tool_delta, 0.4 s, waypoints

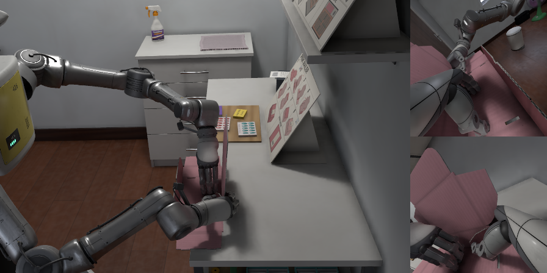R 4 817 1101, 3 40 91, 100 0 -3, 19, tips 16 36 133, 24 71 134, 6 71 134, -11 70 131. L -39 842 1216, 0 100 -1, -6 1 100, 73, tips 11 -6 133, 24 -95 135, 6 -95 134, -11 -97 131. Base. Camera 1659, -2 48 88, 100 5 0

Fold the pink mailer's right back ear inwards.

R499503501500500500481t503534485i497474490m499487496r500496500 L501502513499501500499t500499500i500499500m500500501r500500500 B500500500
